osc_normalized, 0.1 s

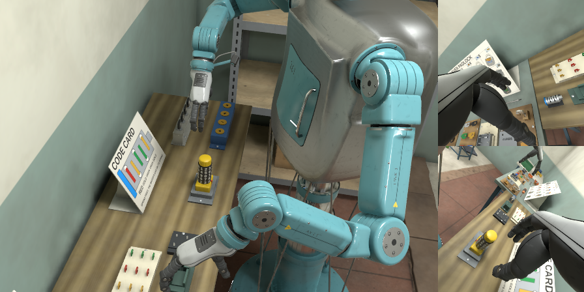R 330 -141 1010, -1 0 -100, 42 91 0, 63, tips 15 8 124, 21 85 126, 4 86 126. L 457 397 1029, 0 0 -100, -100 0 0, 96, tips 15 12 123, 21 -106 124, 4 -106 125. Base. Camera 589 965 1833, -21 -75 -63, -97 24 5

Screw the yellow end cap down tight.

done
